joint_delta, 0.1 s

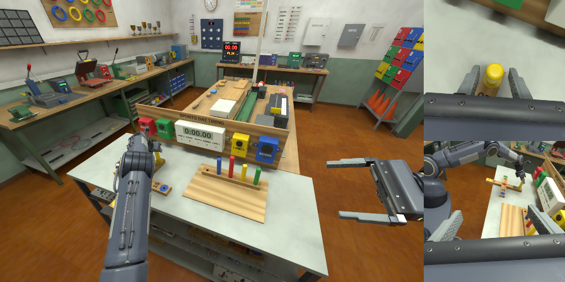R joints -24 -7 -46 98 43 96 58, 345 -227 430, 14 93 -35, 95 -3 30, 110. L joints 9 62 -44 44 47 40 138, 739 487 115, 61 8 -79, 13 -99 0, 48. Torso joints 564. Base. Camera 61 17 734, 80 15 -59, 18 -98 0

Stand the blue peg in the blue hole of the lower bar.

R500499500500500500500500 L459404528659508460397500 B500500500
